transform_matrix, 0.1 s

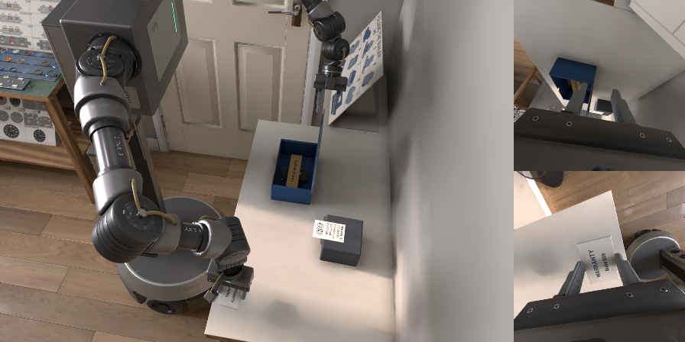R 395 -489 64, 0 0 -100, -99 11 0, 55. L 597 189 145, -2 -57 -82, 100 -2 0, 44. Base. Camera 542 -981 1156, -10 64 -76, 99 16 0
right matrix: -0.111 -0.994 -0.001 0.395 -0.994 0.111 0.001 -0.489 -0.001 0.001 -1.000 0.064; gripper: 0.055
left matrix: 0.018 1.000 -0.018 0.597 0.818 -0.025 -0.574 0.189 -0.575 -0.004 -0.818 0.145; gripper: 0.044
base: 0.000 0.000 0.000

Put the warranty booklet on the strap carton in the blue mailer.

right matrix: -0.112 -0.994 0.000 0.399 -0.994 0.112 0.000 -0.467 0.000 0.000 -1.000 0.069; gripper: 0.045
left matrix: 0.018 1.000 -0.017 0.596 0.818 -0.025 -0.575 0.189 -0.575 -0.004 -0.818 0.145
